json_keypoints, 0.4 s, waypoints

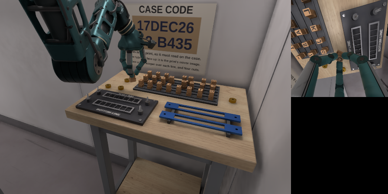R 420 186 97, -1 0 -100, -93 37 1, 14, tips 0 -14 152, 14 8 152, -14 8 152. Base. Camera 0 -308 354, 61 62 -50, 70 -71 -1
{"arm": {"points": [421.5, 186.0, 216.8, 436.1, 179.2, 96.6, 404.3, 192.0, 96.9], "thumb": [0.0, -14.1, 151.9], "index": [13.6, 7.8, 152.4], "middle": [-14.4, 8.3, 152.3]}, "base": [0.0, 0.0, 0.000]}

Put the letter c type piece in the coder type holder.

{"arm": {"points": [352.0, 191.0, 215.5, 359.6, 192.3, 95.3, 340.1, 186.8, 95.7], "thumb": [0.0, -7.7, 149.0], "index": [3.1, 2.4, 146.9], "middle": [-3.4, 2.3, 146.3]}}
